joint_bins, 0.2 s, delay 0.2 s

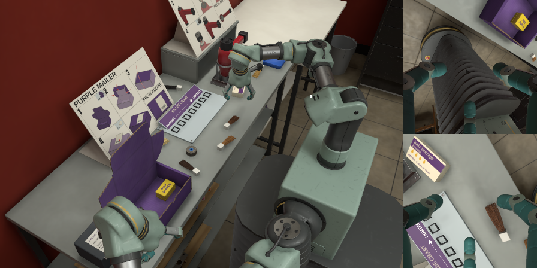R joints 100 67 -96 108 -144 122 62, 466 -451 918, 11 -29 -95, -41 86 -31, 82, tips 0 -49 147, 43 25 147, -43 25 147. L joints 79 78 -44 119 -100 126 -23, 330 321 1041, 0 -44 -90, 87 -45 22, 72, tips 0 43 146, 38 -22 147, -38 -22 147. Torso joints 278. Base. Camera 12 672 1849, 35 -62 -70, -87 -49 0

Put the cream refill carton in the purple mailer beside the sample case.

120 125 131 96 129 111 120 148 128 128 128 128 128 128 128 128 128 128 128 128 128 128 128 128 128 128 128 128 128 128 128 128 128 128 128 128 128 128
